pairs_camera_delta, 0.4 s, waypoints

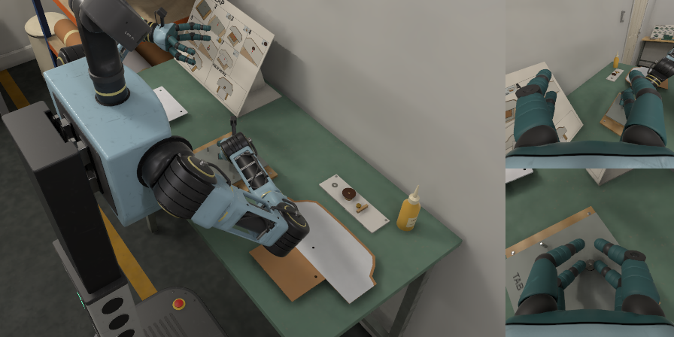R -56 -59 1576, -6 -3 100, 100 -8 6, 12, tips 19 -14 131, 19 14 131, -19 14 131, -19 -14 131. L -160 -366 1541, 95 28 -14, -30 72 -62, 108, tips 19 63 133, 19 -61 133, -19 -61 133, -19 61 133. Base. Camera 2004, 0 -69 -73

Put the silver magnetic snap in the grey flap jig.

R: position x=+0 y=-9 z=-13 grip=+52 thumb thumb_x=+0 thumb_y=-31 thumb_z=+0 index index_x=+0 index_y=+32 index_z=+0 middle middle_x=+0 middle_y=+42 middle_z=-3 ring ring_x=+0 ring_y=-42 ring_z=-3 | L: position x=+49 y=+88 z=-24 rotation rx=+3.6 ry=-3.4 rz=+7.9 grip=-44 thumb thumb_x=+0 thumb_y=-17 thumb_z=+3 index index_x=+0 index_y=+27 index_z=+4 middle middle_x=+0 middle_y=+27 middle_z=+4 ring ring_x=+0 ring_y=-27 ring_z=+4 | base forward=+0 left=+0 turn_left=+0.0
